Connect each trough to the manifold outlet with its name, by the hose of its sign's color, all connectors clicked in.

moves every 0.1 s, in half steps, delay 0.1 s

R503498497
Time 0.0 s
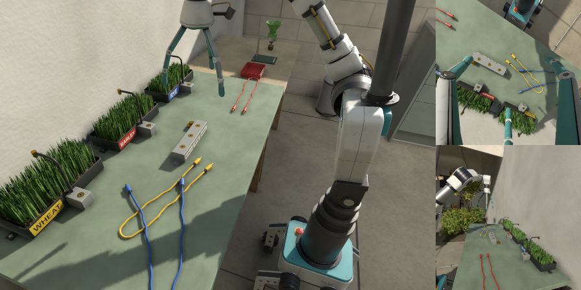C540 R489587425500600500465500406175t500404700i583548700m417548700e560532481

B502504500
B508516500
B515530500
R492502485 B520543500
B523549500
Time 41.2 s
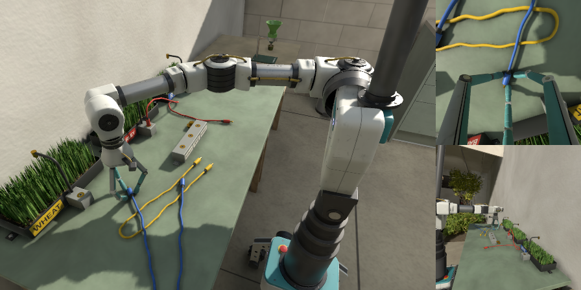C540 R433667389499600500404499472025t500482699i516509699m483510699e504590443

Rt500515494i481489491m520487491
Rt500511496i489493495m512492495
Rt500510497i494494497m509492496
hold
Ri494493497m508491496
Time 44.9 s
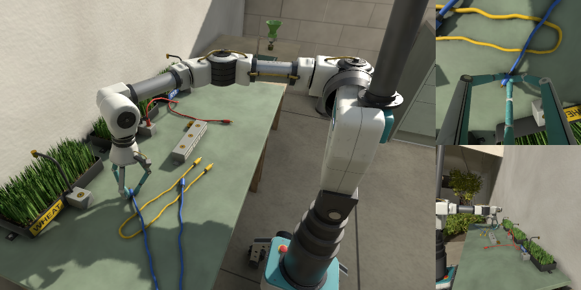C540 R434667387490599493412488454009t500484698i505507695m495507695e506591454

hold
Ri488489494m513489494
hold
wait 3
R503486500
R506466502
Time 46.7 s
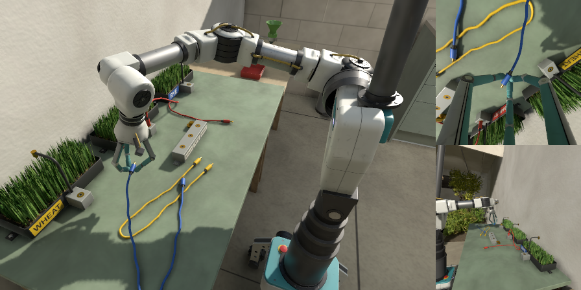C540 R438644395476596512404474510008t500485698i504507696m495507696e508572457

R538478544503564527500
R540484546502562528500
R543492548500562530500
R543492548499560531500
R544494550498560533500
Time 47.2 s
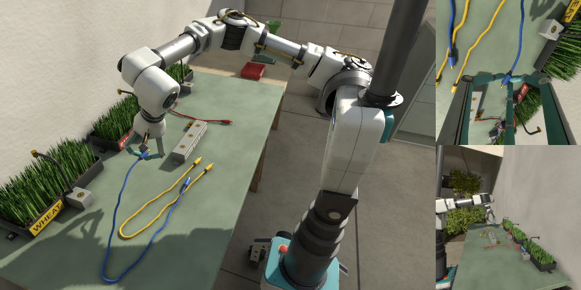C540 R445640406466590527425456549008t500485698i504507696m495507696e512564463

R546494551496558534500
R549494551497558537500
R550492552495556539500
R551492551494556540500
R553492552493554542500
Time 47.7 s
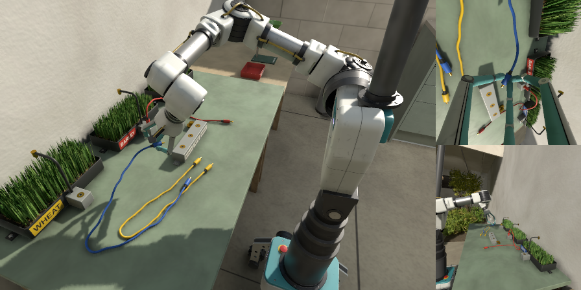C540 R455638419457579542469443576008t500485698i505507696m495507696e516559470

R556492552493552544500
R556492552492550546500e515478513
R557492550490548547500e518458500
R558494552489548549500e523436489
R558496552488546550500e524430479
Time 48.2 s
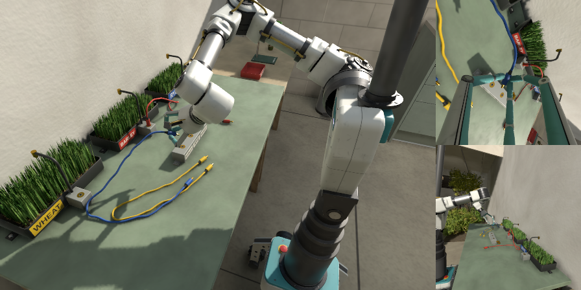C540 R465637430450568553512445582008t500485698i505507696m496507696e519555472

R557500553488544550500e519446479
R555508556486542552500e513458474
R548516558486540555500e501478474
R539524556485538556500e493488462
R530534553486536555500e482506466
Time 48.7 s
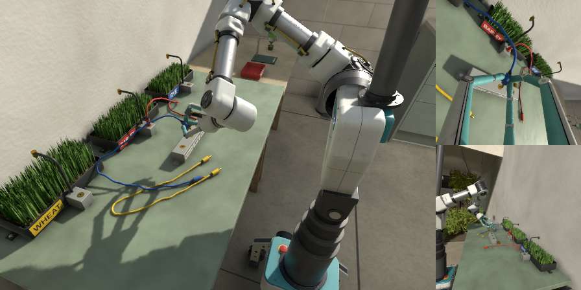C540 R476637443444554563554466577008t500485698i505507696m496507696e523544467

R513540549487530548500i487490493m511488494e477526477
R500544543490522536500e476544494
R491542535494514522500e480540504
R489534525
R491520513499502504500
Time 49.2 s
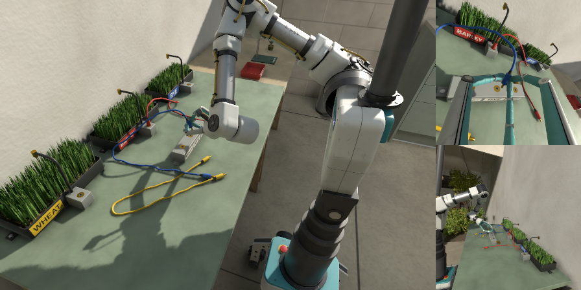C540 R477645453443543570573489567008t500485698i505507696m495507696e518548463

R496508504
hold
hold
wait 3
R501500496
R500514494497502503500t500521492i482487491m516485492
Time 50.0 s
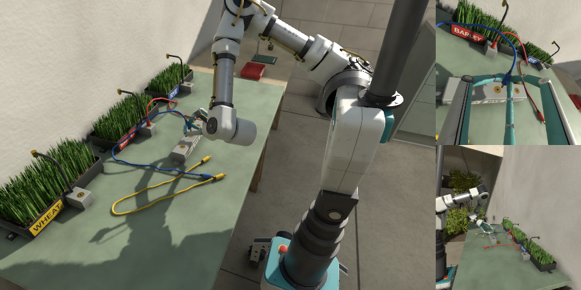C540 R476647455442542570574490567008t500485698i505507696m495507696e518550464

R497526495495504506500t500522491i481486490m517484491
R496532499496504507500t500523491
R496526504
R499518504
R503512500499500501500
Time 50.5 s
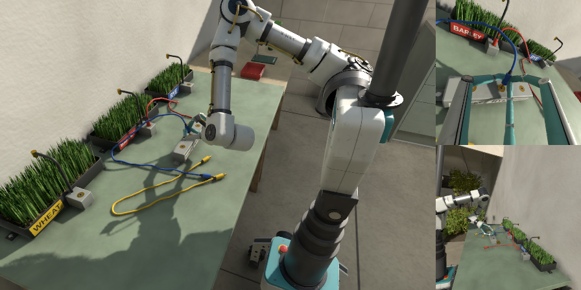C540 R475653455442542570575494565008t500485698i504507696m496507696e515555463

R505506494494502500500
R508502491490504502500
R512502489486506504500
R515502489485508505500
R516504488483508507500
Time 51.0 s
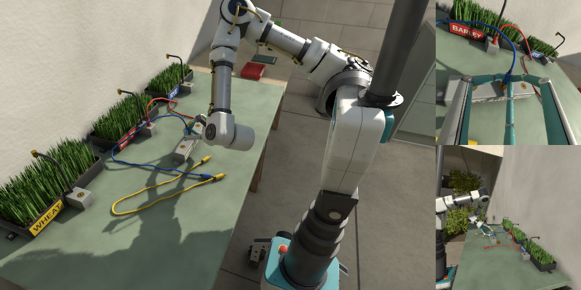C540 R476654454443544569577499564008t500485698i505506696m497507695e515556464

R518506486486508507500i479487489m515484491
R515510489m517485490
R509512492
R504508496499500499500i481485490
hold
